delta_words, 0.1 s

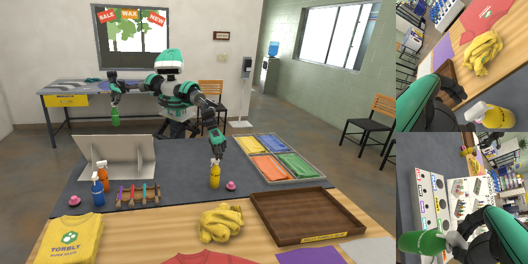R -590 517 1610, -27 89 -35, 77 -2 -64, 12, tips 15 33 123, 23 60 125, 7 61 124, -10 43 56, -22 42 51. L 120 605 1057, 17 98 6, -30 0 95, 41, tips 15 -19 125, 24 -75 126, 6 -75 125, -10 -40 66, -21 -39 59. Base. Camera 806, 2 41 91, 100 -4 0

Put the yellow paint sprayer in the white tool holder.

R up 1 close 12t502523491i498486495m498491496r500499500l500500500 L down 7 away 1 tipaway 0 close 8t500496499i500502500m500502500r500500499l500500500 B500500500
